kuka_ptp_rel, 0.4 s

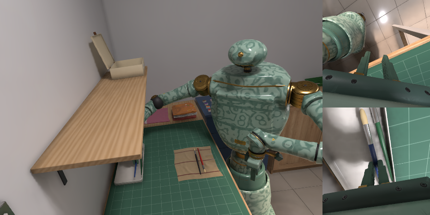R joints 54 65 -57 74 103 -93 -5, 475 -519 822, 0 0 -100, -61 79 0, 10. L joints 80 36 -96 130 101 -105 34, 324 112 872, -1 0 -100, 100 -7 -1, 30. Torso joints 314. Base. Camera 1076 223 1606, -70 -56 -43, -57 81 -13

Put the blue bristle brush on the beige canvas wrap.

R: PTP_REL {A1 1.63, A2 1.54, A3 0.45, A4 2.22, A5 2.10, A6 -3.27, A7 2.12}
R: GRIP(0.0)
